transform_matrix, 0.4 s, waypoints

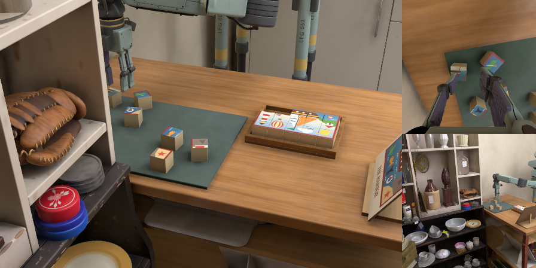R 666 -242 83, 0 1 -100, 17 99 1, 46. Base. Camera 1742 383 657, -80 -30 -52, -34 94 -1
matrix: -0.986 0.167 -0.001 0.666 0.167 0.986 0.011 -0.242 0.003 0.011 -1.000 0.083; gripper: 0.046
base: 0.000 0.000 0.000

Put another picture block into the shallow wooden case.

matrix: -0.977 0.213 0.004 0.670 0.213 0.977 0.000 -0.268 -0.004 0.000 -1.000 0.079
